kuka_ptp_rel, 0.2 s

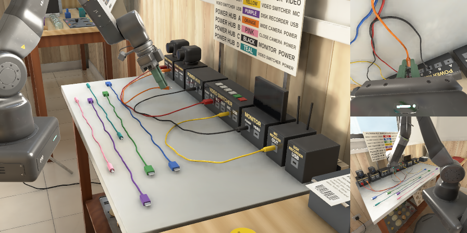R joints -48 40 105 -51 30 102, 489 282 77, 44 -8 -89, 18 98 0, 10. Torso joints 430. Camera 549 -1052 534, -1 92 -40, 100 1 0

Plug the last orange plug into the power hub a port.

PTP_REL {A1 -1.42, A2 1.23, A3 -3.07, A4 2.04, A5 -1.27, A6 -8.01}
GRIP(0.0)
